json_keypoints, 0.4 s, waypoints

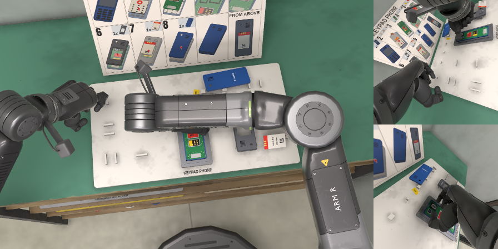R 492 0 39, 7 2 -100, 11 -99 -1, 16, tips 17 25 107, 17 68 108, 6 44 74, -10 40 66, -21 39 59. L 516 231 82, -1 0 -100, -65 76 1, 13, tips 18 -27 107, 17 -67 108, 7 -43 74, -10 -40 66, -21 -39 59. Base. Camera 213 44 892, 30 -3 -95, -13 -99 -1
{"right": {"points": [483.5, -1.7, 158.3, 489.7, 18.1, 38.8, 493.5, -17.3, 38.4], "thumb": [16.9, 25.5, 106.7], "index": [17.0, 68.3, 108.2], "middle": [6.2, 43.8, 74.2], "ring": [-9.8, 40.3, 65.7], "little": [-21.0, 39.3, 59.4]}, "left": {"points": [517.1, 230.8, 202.4, 505.2, 243.7, 82.6, 526.5, 218.5, 82.3], "thumb": [17.8, -27.0, 106.6], "index": [17.2, -66.8, 107.7], "middle": [6.6, -43.3, 73.8], "ring": [-10.1, -40.2, 65.5], "little": [-21.3, -38.9, 59.2]}, "base": [0.0, 0.0, 0.000]}

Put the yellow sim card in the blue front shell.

{"right": {"points": [476.6, -1.6, 162.2, 483.6, 18.1, 42.7, 487.3, -17.2, 42.4], "thumb": [16.8, 25.6, 106.7], "index": [16.7, 68.3, 108.2], "middle": [6.2, 43.9, 73.7], "little": [-21.4, 39.1, 58.8]}, "left": {"points": [509.8, 230.9, 206.5, 498.5, 243.9, 86.6, 520.1, 218.4, 86.5], "thumb": [17.8, -26.9, 106.7], "index": [17.1, -66.7, 107.6], "middle": [6.6, -43.4, 73.9], "ring": [-10.2, -40.2, 65.2], "little": [-20.9, -39.4, 58.8]}, "base": [2.4, -0.1, 0.000]}
